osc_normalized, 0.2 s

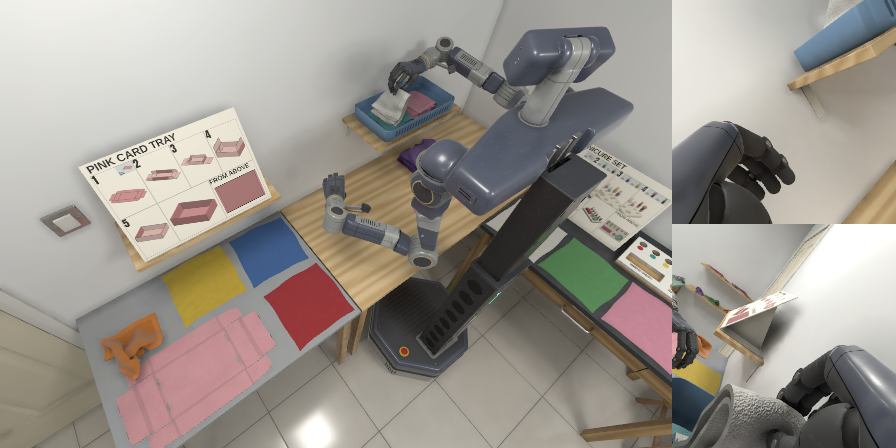R 568 -98 477, 2 59 -80, 2 80 59, 7, tips 15 38 123, 21 60 125, 4 61 125, -13 55 121, -27 56 110. L 422 253 280, 42 -41 -81, -73 37 -57, 35, tips 15 -22 124, 21 -72 125, 4 -72 125, -13 -73 122, -28 -75 109. Base. Camera -245 754 1225, 47 -34 -81, -56 -83 2

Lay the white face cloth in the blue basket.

[-0.001, 0.021, -0.065, -0.002, 0.005, 0.001, 1.00, 0.000, 0.000, 0.000, 0.000, 0.000, 0.000, 0.000, 0.000, 0.000, 0.000, 0.000, 0.000, 0.000, 0.000, 0.000, 0.000, 0.000, 0.000, 0.000, 0.000, 0.000, 0.26, 0.000, 0.000, 0.000, 0.000, 0.000, 0.000, 0.000, 0.000, 0.000, 0.000, 0.000, 0.000, 0.000, 0.000, 0.000, 0.000, 0.000, 0.000]
